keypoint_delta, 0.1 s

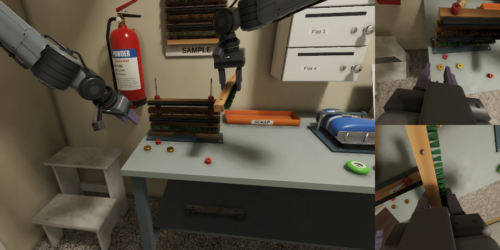R 149 163 675, 14 99 8, 93 -10 -36, 44. L -210 259 635, 26 74 61, 92 0 -39, 36. Base. Camera 402, -1 41 91, 100 3 0

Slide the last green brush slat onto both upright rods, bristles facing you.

R468468497520497499476503483 L500500501 B500500500
